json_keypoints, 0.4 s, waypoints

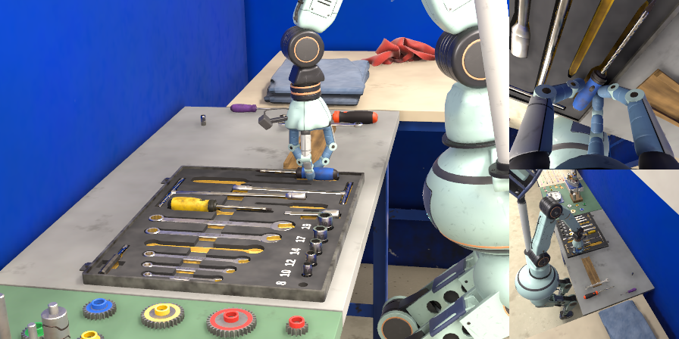R 267 112 830, -6 0 -100, 1 -100 0, 17, tips 0 -24 147, 7 11 143, -6 11 142. Base. Camera -21 1704 1423, 23 -91 -34, -97 -23 -5
{"arm": {"points": [273.5, 112.0, 950.1, 266.5, 131.0, 830.3, 267.0, 93.8, 830.2], "thumb": [0.0, -24.4, 147.2], "index": [7.4, 11.0, 142.9], "middle": [-5.7, 10.6, 141.6]}, "base": [0.0, 0.0, 0.000]}

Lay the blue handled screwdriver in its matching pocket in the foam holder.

{"arm": {"points": [274.2, 112.2, 949.7, 267.2, 141.3, 830.0, 267.9, 84.0, 829.8], "thumb": [0.0, -29.1, 146.6], "index": [22.2, 14.6, 145.8], "middle": [-20.5, 14.2, 145.6]}, "base": [0.0, 0.2, 0.000]}
